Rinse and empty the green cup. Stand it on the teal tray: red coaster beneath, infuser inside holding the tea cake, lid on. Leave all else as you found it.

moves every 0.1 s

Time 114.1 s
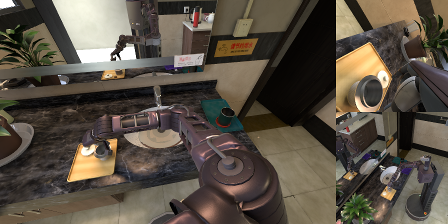C546 R421630325493594533401499483049t513498605i513580606m505537562r492534556l482533550e512590328 E456546

hold
hold
hold
hold
hold
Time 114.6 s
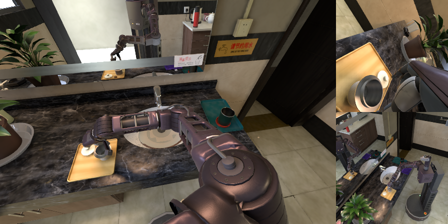C546 R421630325493594533401499483049t513498605i513580606m505537562r492534556l482533550e512590328 E456546

hold
hold
hold
hold
hold
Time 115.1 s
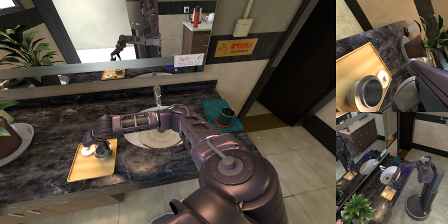C546 R421630325493594533401499483049t513498605i513580606m505537562r492534556l482533550e512590328 E456546

hold
hold
hold
hold
hold
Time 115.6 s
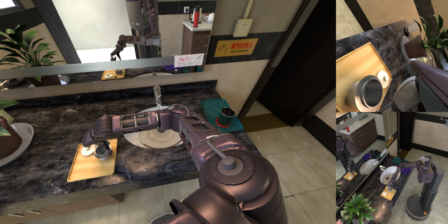C546 R421630325493594533401499483049t513498605i513580606m505537562r492534556l482533550e512590328 E456546

hold
hold
hold
hold
hold
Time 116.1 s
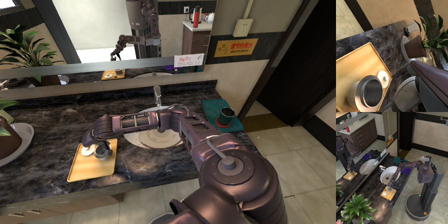C546 R421630325493594533401499483049t513498605i513580606m505537562r492534556l482533550e512590328 E456546

hold
hold
hold
hold
hold
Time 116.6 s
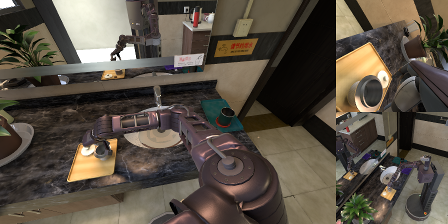C546 R421630325493594533401499483049t513498605i513580606m505537562r492534556l482533550e512590328 E456546

hold
hold
hold
hold
hold
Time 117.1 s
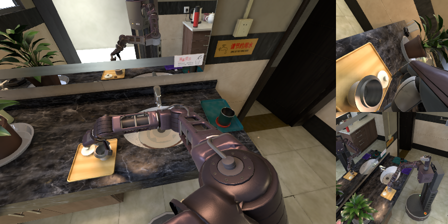C546 R421630325493594533401499483049t513498605i513580606m505537562r492534556l482533550e512590328 E456546

hold
hold
R499507499
R499515500
R499521500
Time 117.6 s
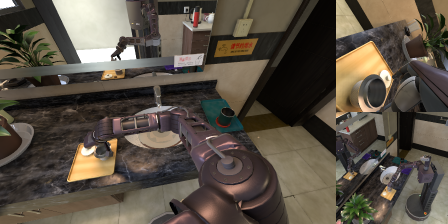C546 R421635326493594533401499483049t513498605i513580606m505537562r492534556l482533550e512591327 E456546

R500521499
R500517499
R500511499
R500507499
hold
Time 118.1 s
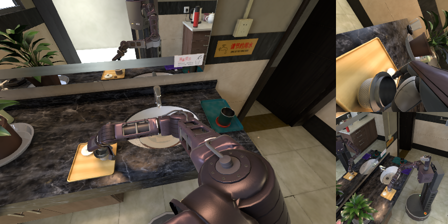C546 R421641326493594533401499484049t513497605i513580606m505537562r492534556l482533550e512594325 E456546

hold
Rt500503500i500498500
Rt500508501i500492501m500500498r500500498l500500498
Rt501514501i500487501m500500497
Rt501511501i500490501r500500497l501500498
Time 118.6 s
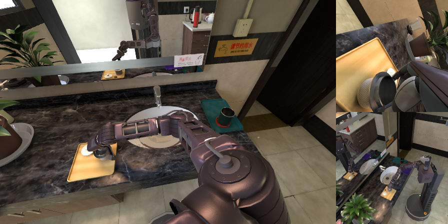C546 R421641326493594533401499483039t512503605i512574606m505537560r492534554l482533549e512594325 E456546

R500498499t501510500i500492500m500500497l501500498
R500490499t501510500i501491500r500500498e501493504
R499477499t501511500i501489500m500500497r500500498l500500498e500488507
R500462499t501512500i501488500r500500498l500500498e500482510
R503450500500501500500t501513500i501487500m500500497r500500498e501478513
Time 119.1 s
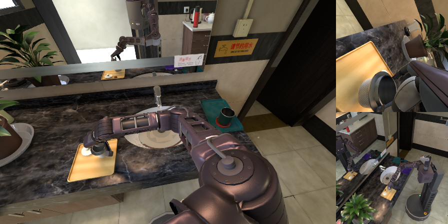C546 R421630326493594533401499484039t512504605i513574606m505537556r492534551l482533546e512590327 E456546

R515446505500504500500r500500498l500501498
R529451512500509500500m500500498r500501498
R545465519500513501500
R555481524500516501500m500501499r500501499l500501499
R561489527500518500500
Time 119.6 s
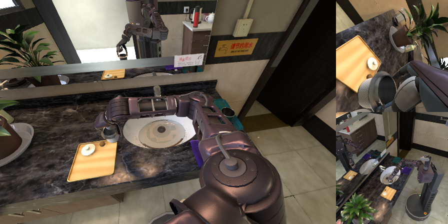C546 R441612335499594534400497504039t512504605i513574606m505537553r492535548l482535544e527580333 E456546

R561492527500518499500
R561492527500518499500m500500499r500501499l500500499
R561493528500518499500
R560494528500517499500
R560494529500517499500
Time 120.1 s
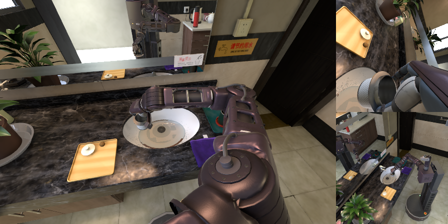C546 R473608349510594532406498534039t512504605i513574606m505538552r492536547l482535543e555570330 E456546

R560494528500517499500
R561495526500518499500
R562495522499518499500
R563496519499517498500
R565497515500517498500
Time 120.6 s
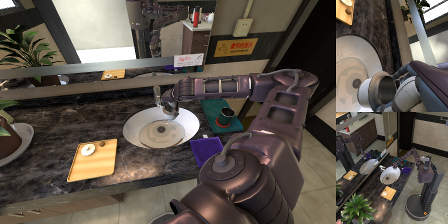C546 R506606362521594527421500562039t512504605i513574606m505538552r492536547l482535543e576551318 E456546

R565497511500517499500e527463468
R565498509500518499500
R565498508500518500500
R565500509500518499500
R565500511500517499500
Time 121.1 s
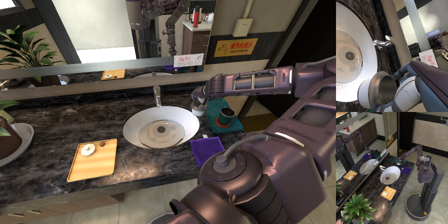C546 R541606367529594519445500583039t512504605i513574606m505538552r492536547l482535543e587534303 E456546

R565501515500517499500
R564501517500518500500
R563501519501518500500
R561503519501517500500
R553508518501515500500
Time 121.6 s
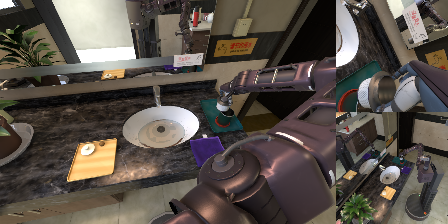C546 R574607376532594510473499596039t512504605i513574606m505538552r492536547l482535543e588528297 E456546

R540514514501511500500
R523518508501507499500
R508519503
R500513501
R498505500
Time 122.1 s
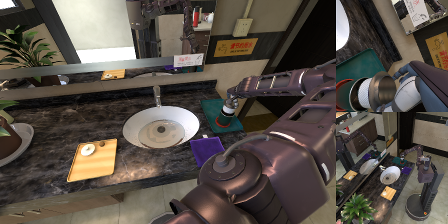C546 R583615379533594508481499598039t512504605i513574606m505538552r492536547l482535543e588534300 E456546

R498500499
hold
hold
hold
hold
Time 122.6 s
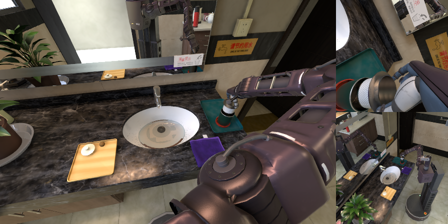C546 R583615379533594508481499598039t512504605i513574606m505538552r492536547l482535543e588534300 E456546

hold
hold
hold
hold
hold
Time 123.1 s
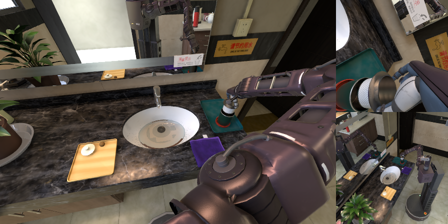C546 R583615379533594508481499598039t512504605i513574606m505538552r492536547l482535543e588534300 E456546

hold
hold
hold
hold
hold
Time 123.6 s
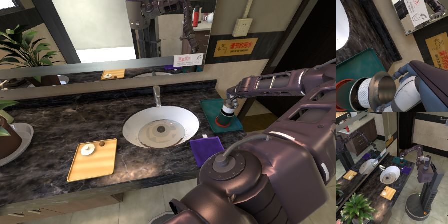C546 R583615379533594508481499598039t512504605i513574606m505538552r492536547l482535543e588534300 E456546

R501506501
R503513502
R502520501
R500523500
R499524499
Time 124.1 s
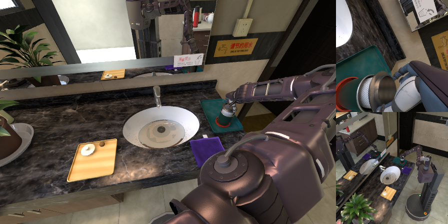C546 R584624379533594508481499598039t512504605i513574606m505538552r492536547l482535543e587538303 E456546

R499522499
R498517500
R498511500
R499505499
hold
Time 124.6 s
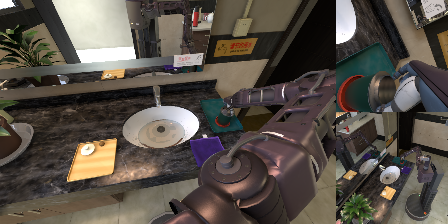C546 R584630380533594508481499598039t512504605i513574606m505538552r492536547l482535543e587543305 E456546

R499501499
hold
hold
hold
hold
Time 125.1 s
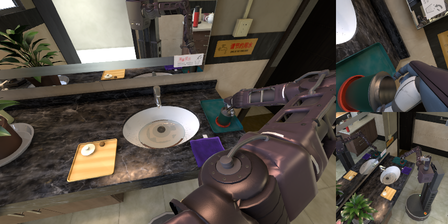C546 R584630380533594508481499598039t512504605i513574606m505538552r492536547l482535543e587543306 E456546

hold
hold
hold
hold
hold
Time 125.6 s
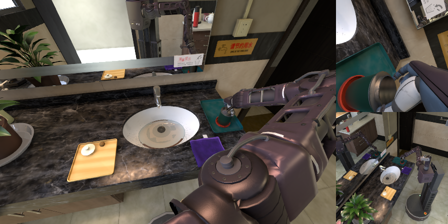C546 R584630380533594508481499598039t512504605i513574606m505538552r492536547l482535543e587543306 E456546

hold
hold
hold
hold
hold
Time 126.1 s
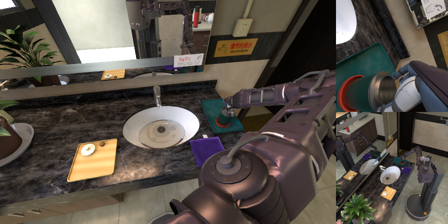C546 R584630380533594508481499598039t512504605i513574606m505538552r492536547l482535543e587543306 E456546

hold
hold
hold
hold
hold
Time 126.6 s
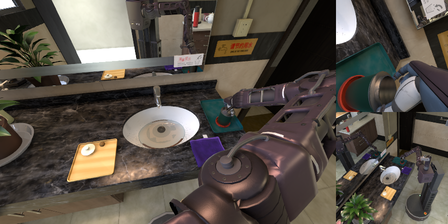C546 R584630380533594508481499598039t512504605i513574606m505538552r492536547l482535543e587543306 E456546

hold
hold
hold
hold
hold
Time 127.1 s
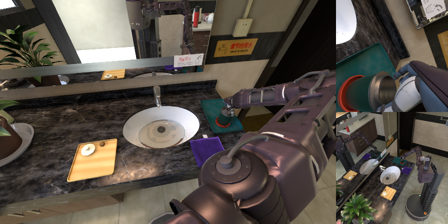C546 R584630380533594508481499598039t512504605i513574606m505538552r492536547l482535543e587543306 E456546

hold
hold
hold
hold
hold
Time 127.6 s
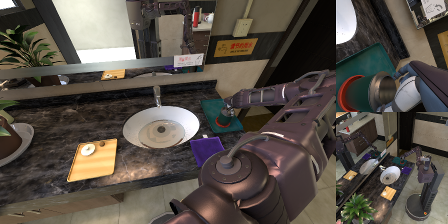C546 R584630380533594508481499598039t512504605i513574606m505538552r492536547l482535543e587543306 E456546

hold
hold
hold
hold
hold
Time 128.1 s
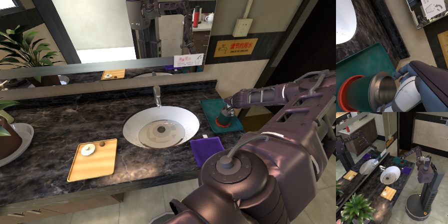C546 R584630380533594508481499598039t512504605i513574606m505538552r492536547l482535543e587543306 E456546

hold
hold
hold
hold
hold
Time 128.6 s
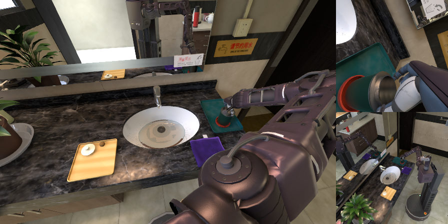C546 R584630380533594508481499598039t512504605i513574606m505538552r492536547l482535543e587543306 E456546

hold
hold
hold
hold
hold
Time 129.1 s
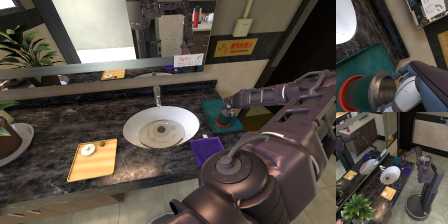C546 R584630380533594508481499598039t512504605i513574606m505538552r492536547l482535543e587543306 E456546

hold
hold
hold
hold
hold
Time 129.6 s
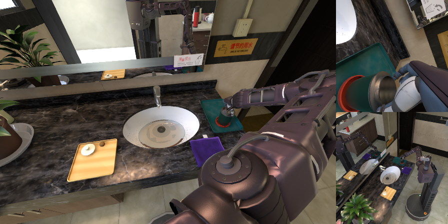C546 R584630380533594508481499598039t512504605i513574606m505538552r492536547l482535543e587543306 E456546

hold
hold
hold
hold
hold
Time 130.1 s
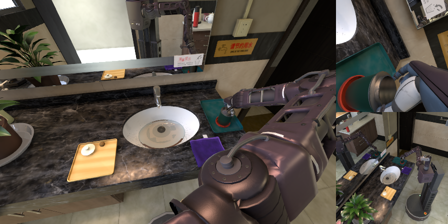C546 R584630380533594508481499598039t512504605i513574606m505538552r492536547l482535543e587543306 E456546

hold
Rr499501500
Rt501510500i501490500m500500501r500500501l500500501
Rt501501501i500500501m500500505r500498502l501499503
Rt501492499i500508499m500498507r500499505l501498506
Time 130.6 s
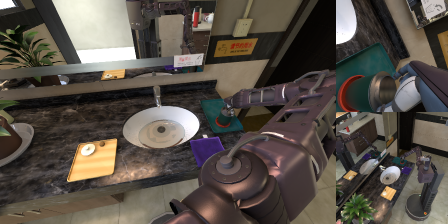C546 R584630380533594508481499598039t512504606i512574607m505537556r492534549l482534545e587543306 E456546

Rt501489499i500510498m500500505r500499504l500499503
Rt501489499i500511498m500500505l500500502
Rt501492499r500500502l500500501
Rt501496499i500501500
Rt500499500m500500501r500500502l500500501
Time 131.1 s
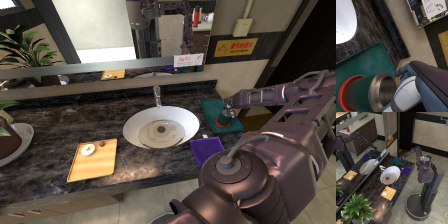C546 R584631379533594508481499598058t513491604i512586605m505537562r492534553l482533548e587543305 E456546

Rt500502500r500500502l500500501
Ri500499500l500500501
hold
Rt500502500i500499500l501500501
R499492500t500514500i500488500
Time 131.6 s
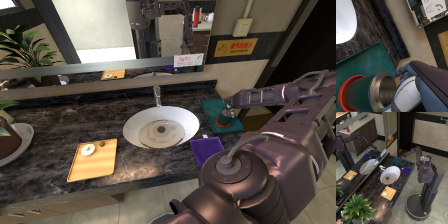C546 R584630379533594508481499598052t513495604i512583605m505537562r492534555l482533550e587543305 E456546

R498479500i500487500
R487472496500497500500t500513500i500489500
R469472491500494500500t500503500i500499500
R451479488500490500500t500508500i501494500m500500499l500500499e504494492
R438488486499487500500t500505500i500495500m500500501l500499500
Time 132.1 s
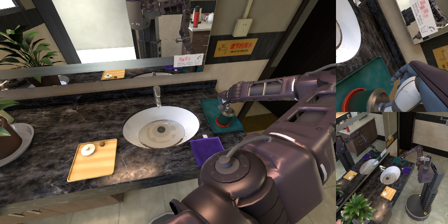C546 R570618376532594511471499596029t513511604i513568605m505537562r492534555l482533549e588537301 E456546

R433495485499486500500m500500501
R431498484499486500500t500503500i500496500m501500500
R431498485500486500500t500510499i501490499m500500498r500500498l500501499
R432499485500486500500t500503500i500495500m500500499r500499500l500501500
R431500485500486500500t500497500i500503500m500500501
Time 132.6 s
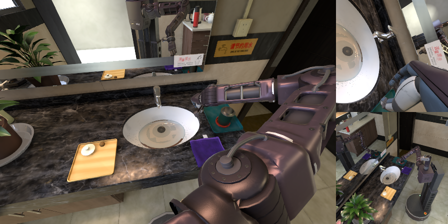C546 R534617369529594518448499585017t513518604i513560605m505537561r492534555l482533549e585543308 E456546

R431501486500486501500m500500501r500500501l500500501
R431502486500486501500
R431503486501486501500
R432504486501486501500
R433505485500486501500
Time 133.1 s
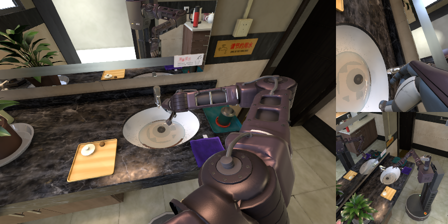C546 R499619362522594526428498570025t513514604i513565605m505537562r492534555l482533550e572557322 E456546

R433506483500486501500
R433508481501486501500e456527521
R434509481501486501500e453523518
R435509481501486501500
R435511481500486500500
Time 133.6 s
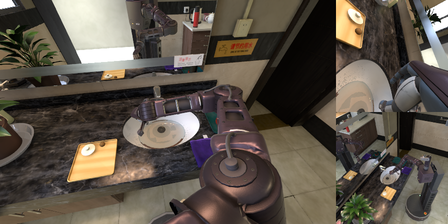C546 R464624353514594531413497549025t513514604i513565605m505537562r492534555l482533550e548572332 E456546

R435512482500486500500
R434513482500486500500
R435513483500486500500
R435514483500486500500e445510496
R435515483500486500500e444508492
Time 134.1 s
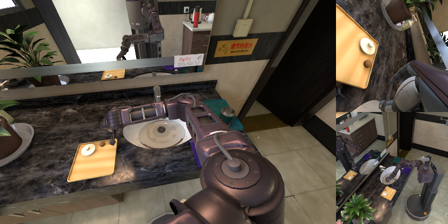C546 R430631344507594533403498526025t513514604i513565605m505537562r492534555l482533550e519581333 E456546

R441518485501488500500e449508488
R451523488501490501500
R468526492500493501500
R486526496
R497518499
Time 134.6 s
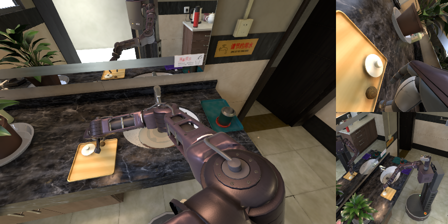C546 R412643340503594534401499513025t513514604i513565605m505537562r492534555l482533550e499586326 E456546

hold
hold
R500499499
hold
hold
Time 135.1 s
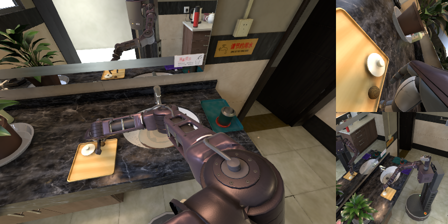C546 R412644340503594534401498514025t513514604i513565605m505537562r492534555l482533550e499587325 E456546

hold
hold
hold
hold
hold
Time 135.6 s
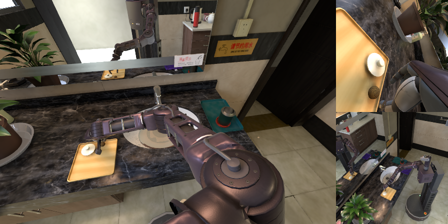C546 R412644340503594534401498514025t513514604i513565605m505537562r492534555l482533550e499587325 E456546

hold
hold
hold
hold
hold
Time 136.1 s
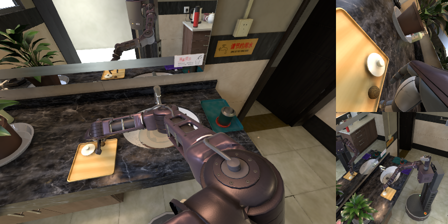C546 R412644340503594534401498514025t513514604i513565605m505537562r492534555l482533550e499587325 E456546

hold
hold
hold
hold
hold
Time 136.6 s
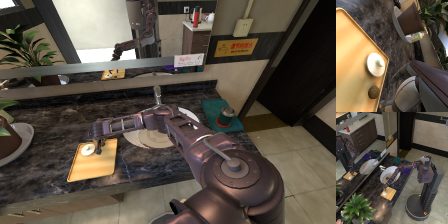C546 R412644340503594534401498514025t513514604i513565605m505537562r492534555l482533550e499587325 E456546

hold
hold
hold
hold
hold
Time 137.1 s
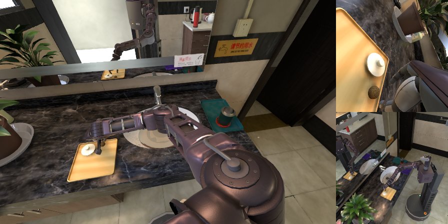C546 R412644340503594534401498514025t513514604i513565605m505537562r492534555l482533550e499587325 E456546

hold
hold
hold
hold
hold
